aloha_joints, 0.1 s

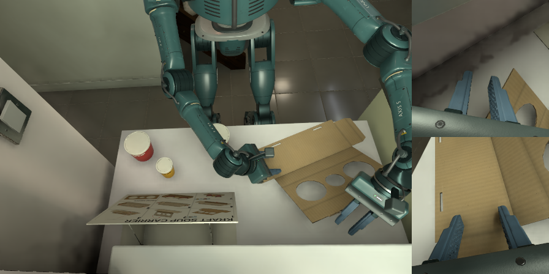R joints 54 -7 -41 42 -106 83 -84, 510 109 18, -27 67 -69, 92 38 1, 49. L joints 80 31 -77 41 -74 57 -44, 716 246 134, 46 -46 -76, -71 -70 -1, 24. Torso joints 287. Base. Camera 835 -27 802, -48 -9 -88, -2 100 -9
[1.398, 0.540, -1.352, 0.720, -1.296, 0.990, -0.776, 0.22, 0.941, -0.119, -0.712, 0.730, -1.843, 1.456, -1.463, 0.45, 0.287, 0.000, 0.000, 0.000]

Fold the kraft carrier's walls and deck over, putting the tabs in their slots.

[1.363, 0.495, -1.328, 0.626, -1.264, 1.011, -0.912, 0.22, 0.937, -0.126, -0.720, 0.696, -1.854, 1.441, -1.483, 0.45, 0.286, 0.000, 0.000, 0.000]
